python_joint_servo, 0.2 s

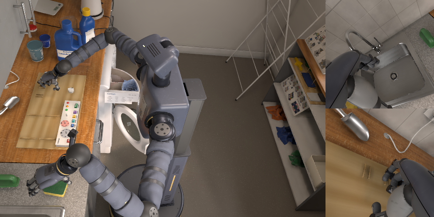R joints 68 64 -87 95 43 -56 71, 584 -393 55, 0 1 -100, 93 -38 0, 29, tips 16 17 107, 16 77 107, 6 44 74, -10 40 66, -22 39 60. L joints 81 72 -42 108 79 -97 29, 489 387 402, 0 0 -100, -100 0 0, 96, tips 15 12 123, 21 -106 124, 4 -106 125, -13 -107 122, -28 -104 102. Torso joints 826. Base. Camera 323 920 1431, -21 -62 -76, -98 17 13
right.servo_j([1.180, 1.114, -1.525, 1.658, 0.742, -0.969, 1.237])
right.gripper.move(0.029)
right.move_thumb(0.016, 0.017, 0.107)
right.move_index(0.016, 0.077, 0.107)
right.move_middle(0.006, 0.044, 0.074)
right.move_ring(-0.010, 0.040, 0.066)
right.move_little(-0.022, 0.039, 0.060)
left.servo_j([1.415, 1.262, -0.727, 1.881, 1.380, -1.701, 0.510])
left.gripper.move(0.096)
left.move_thumb(0.015, 0.012, 0.123)
left.move_index(0.021, -0.106, 0.124)
left.move_middle(0.004, -0.106, 0.125)
left.move_ring(-0.013, -0.107, 0.122)
left.move_little(-0.028, -0.104, 0.102)
torso.move(0.826)
base.move(0.000, 0.000, 0.000)

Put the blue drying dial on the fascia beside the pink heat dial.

right.servo_j([1.213, 1.082, -1.541, 1.515, 0.756, -1.022, 1.333])
right.move_middle(0.007, 0.044, 0.073)
right.move_ring(-0.010, 0.041, 0.066)
right.move_little(-0.021, 0.039, 0.060)
left.servo_j([1.418, 1.260, -0.726, 1.879, 1.380, -1.704, 0.509])
